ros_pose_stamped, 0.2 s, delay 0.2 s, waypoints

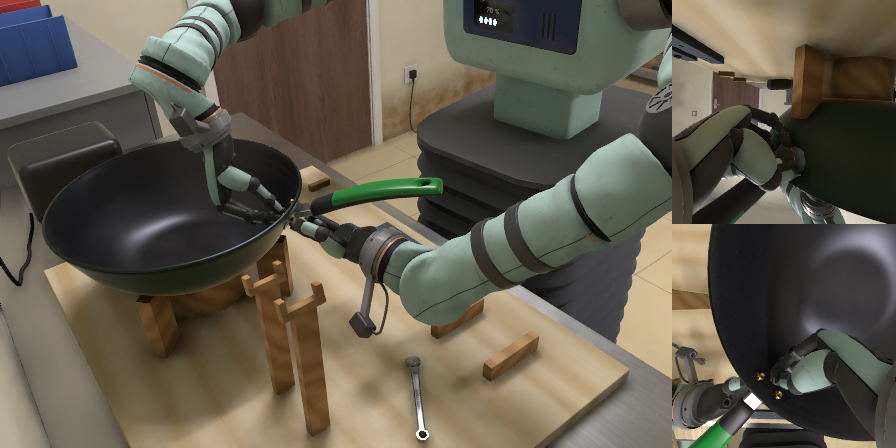R 498 -47 1005, -51 72 -47, 30 -36 -88, 0, tips 11 38 103, 18 43 105, 4 44 105. L 486 -36 997, 53 -72 45, 56 70 46, 0, tips 15 -30 90, 19 -45 92, 6 -36 60. Base. Camera 831 484 1397, -52 -65 -56, -75 66 -7
right_pose: {position: {x: 0.4977, y: -0.0473, z: 1.0055}, orientation: {x: -0.811, y: -0.275, z: 0.148, w: 0.495}}
right_gripper: {position: 0.0000}
right_thumb: {thumb_x: 0.0110, thumb_y: 0.0378, thumb_z: 0.1033}
right_index: {index_x: 0.0179, index_y: 0.0434, index_z: 0.1051}
right_middle: {middle_x: 0.0036, middle_y: 0.0442, middle_z: 0.1053}
left_pose: {position: {x: 0.4861, y: -0.0358, z: 0.9974}, orientation: {x: 0.352, y: 0.390, z: -0.168, w: 0.834}}
left_gripper: {position: 0.0000}
left_thumb: {thumb_x: 0.0149, thumb_y: -0.0295, thumb_z: 0.0899}
left_index: {index_x: 0.0193, index_y: -0.0449, index_z: 0.0917}
left_middle: {middle_x: 0.0056, middle_y: -0.0360, middle_z: 0.0596}
base: {forward: 0.0000, left: 0.0000, turn_left: 0.000}

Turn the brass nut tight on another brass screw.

right_pose: {position: {x: 0.4961, y: -0.0462, z: 1.0035}, orientation: {x: -0.811, y: -0.276, z: 0.148, w: 0.494}}
right_thumb: {thumb_x: 0.0133, thumb_y: 0.0413, thumb_z: 0.1023}
right_index: {index_x: 0.0173, index_y: 0.0406, index_z: 0.1041}
right_middle: {middle_x: 0.0038, middle_y: 0.0435, middle_z: 0.1055}
left_pose: {position: {x: 0.4836, y: -0.0363, z: 0.9974}, orientation: {x: 0.401, y: 0.315, z: -0.063, w: 0.858}}
left_thumb: {thumb_x: 0.0164, thumb_y: -0.0395, thumb_z: 0.0849}
left_index: {index_x: 0.0177, index_y: -0.0367, index_z: 0.0861}
left_middle: {middle_x: 0.0052, middle_y: -0.0360, middle_z: 0.0573}
